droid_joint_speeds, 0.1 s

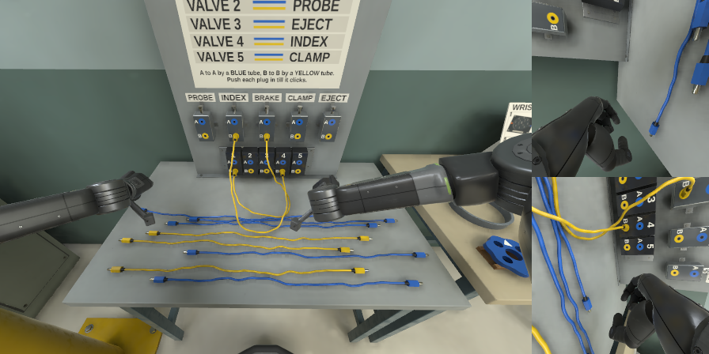R joints 105 32 -125 111 35 -82 64, 531 -220 87, 21 -66 -72, 96 28 2, 13, tips 17 27 107, 17 67 108, 6 43 74, -10 40 66, -22 39 59. L joints 97 67 -114 103 25 -54 33, 557 443 86, 25 65 -71, -94 35 -1, 13, tips 17 -27 106, 17 -67 108, 7 -43 74, -10 -40 66, -21 -39 59. Torso joints 264. Base. Head 0 38. Camera 111 1 562, 75 0 -66, 0 -100 0

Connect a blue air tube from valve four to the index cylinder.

[-0.31, -0.33, 0.04, -0.53, 0.21, -0.41, 0.23, 0.86, 0.000, 0.000, 0.000, 0.000, 0.000, 0.000, 0.000, 0.000, 0.000, 0.000, 0.000, 0.000, 0.000, 0.000, 0.000, -0.25, -0.21, 0.01, -0.27, -0.11, -0.21, 0.31, 0.86, 0.000, 0.000, 0.000, 0.000, 0.000, 0.000, 0.000, 0.000, 0.000, 0.000, 0.000, 0.000, 0.000, 0.000, 0.000, 0.000, 0.000, 0.000, 0.00, 0.00, 0.00]
